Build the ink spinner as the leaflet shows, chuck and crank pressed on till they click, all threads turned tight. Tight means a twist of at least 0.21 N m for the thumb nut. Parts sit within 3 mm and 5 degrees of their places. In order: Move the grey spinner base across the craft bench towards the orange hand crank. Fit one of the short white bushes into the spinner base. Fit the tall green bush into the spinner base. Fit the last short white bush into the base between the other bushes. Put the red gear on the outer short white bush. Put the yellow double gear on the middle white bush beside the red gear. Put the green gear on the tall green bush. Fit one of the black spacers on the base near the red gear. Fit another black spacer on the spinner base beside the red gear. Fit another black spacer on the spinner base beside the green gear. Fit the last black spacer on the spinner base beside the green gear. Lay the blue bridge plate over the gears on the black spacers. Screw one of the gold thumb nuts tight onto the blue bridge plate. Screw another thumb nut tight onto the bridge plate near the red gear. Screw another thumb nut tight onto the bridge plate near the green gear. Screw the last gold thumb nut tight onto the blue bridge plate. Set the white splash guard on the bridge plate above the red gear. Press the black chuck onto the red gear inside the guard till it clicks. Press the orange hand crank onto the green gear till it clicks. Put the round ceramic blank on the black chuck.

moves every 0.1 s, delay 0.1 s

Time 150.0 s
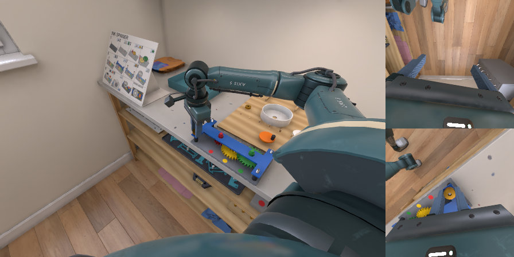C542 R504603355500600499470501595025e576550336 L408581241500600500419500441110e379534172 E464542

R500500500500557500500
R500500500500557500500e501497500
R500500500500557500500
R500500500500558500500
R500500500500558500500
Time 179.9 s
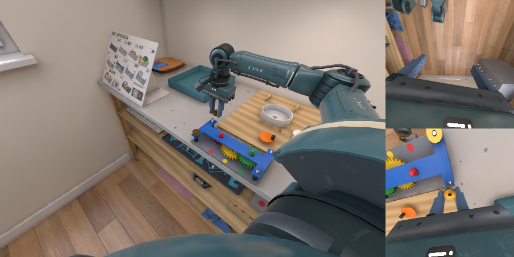C542 R521597374500600499424501566026e583548333 L408581241500600500419500441110e379534172 E464542

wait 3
R500500500
hold
hold
R500501500
R500503500499500501500
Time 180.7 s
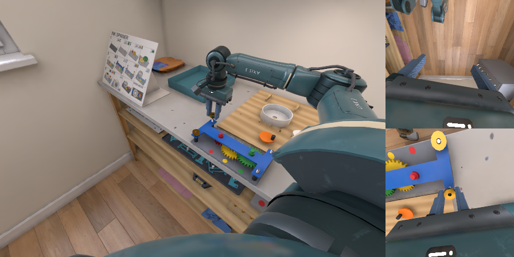C542 R520598373500600500423500564026e583548333 L408581241500600500419500441110e379534172 E464542

R500505500
R500505500
R500505500
R500505500
R500505500
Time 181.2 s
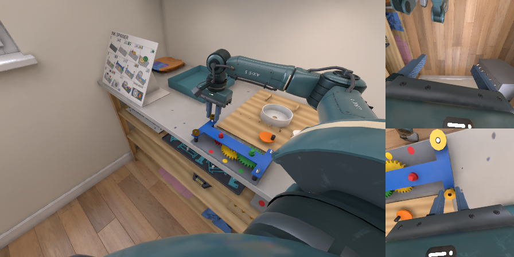C542 R520600373499600499423500564026e583548333 L408581241500600500419500441110e379534172 E464542

R500505500
R500505500
R500505500
R500504500
R500500500
hold
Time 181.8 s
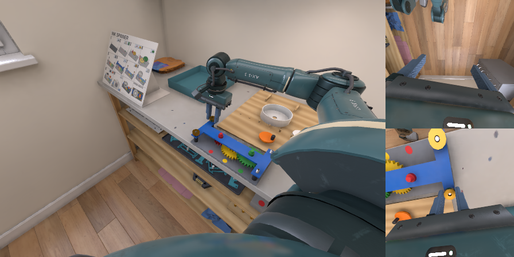C542 R518604376499600499424500565025e581551335 L405582243500600500419500441110e376535175 E464542

hold
hold
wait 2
R500500500500522500500
R499500500500543500500
R499500500500553500500
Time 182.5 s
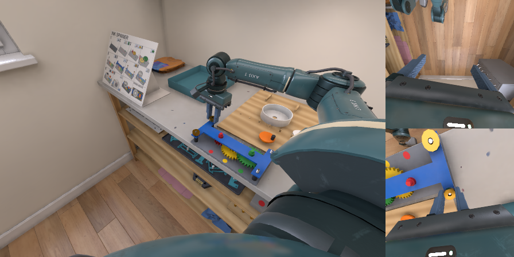C542 R520602373499600499438500579025e583549333 L408581241500600500419500441110e379534172 E464542

R499500500500554500500
R500500500500554500500
R500500501500554500500
R500500501500554500500
R500500500500554500500
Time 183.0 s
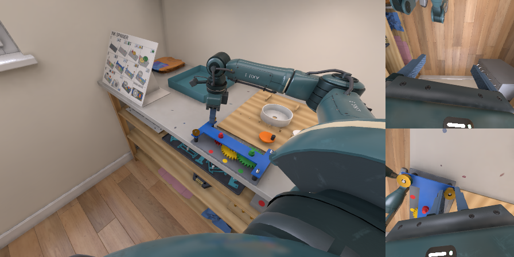C542 R520602374499600500530501596025e583550332 L408581241500600500419500441110e379534172 E464542

R500500500500554500500e499497501
R500500500499554500500
R500500500499554500500
R500500500500554500500
R500500500500554500500
